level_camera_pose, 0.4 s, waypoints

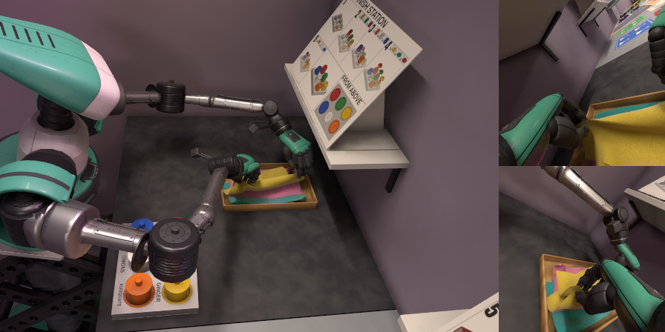R 52 844 952, 10 97 20, 46 -22 86, 0, tips 16 43 122, 21 58 125, 4 57 124, -12 54 122, -28 55 109. L 238 843 1003, 24 94 -25, -63 34 70, 0, tips 16 -42 122, 22 -57 126, 5 -57 124, -13 -51 122, -28 -53 109. Base. Camera 1694, 6 64 77, 100 -10 0
R513711488510597520546478586000t500500500i500500500m500500500r500500500l500500500 L559711501524594475437534570000t500500500i500500500m500500500r500500500l500500500 B500500500

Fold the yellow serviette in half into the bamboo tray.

R511704494511597522546475585000t501512495i499489496m500496498r500499500l500501500 L557704507529591470439541568000t501487494i499513495m500504498
